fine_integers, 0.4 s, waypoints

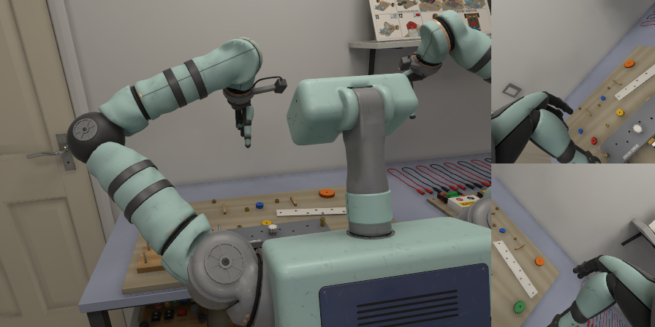R 460 -257 1188, 0 0 -100, 100 0 0, 81, tips 13 -10 103, 18 89 104, 3 90 105. L 428 141 1167, 0 0 -100, -100 0 0, 51, tips 13 4 104, 13 -81 104, 5 -37 62. Base. Camera -299 228 1382, 93 -11 -36, -14 -99 -6
46049,-25722,118815,-22189,-22195,0,8060,1260,-1032,10331,1784,8896,10429,338,8961,10529,42776,14122,116716,22211,-22201,-22,5063,1294,433,10406,1312,-8116,10440,473,-3664,6246,0,0,0

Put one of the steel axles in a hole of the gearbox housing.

46066,-25645,118820,-22188,-22193,13,8060,1258,-1031,10331,1784,8896,10429,337,8960,10529,44675,19079,109749,22334,-22328,212,2353,1332,-1528,9071,1322,-6062,9119,474,-3660,6230,-1,-9,0
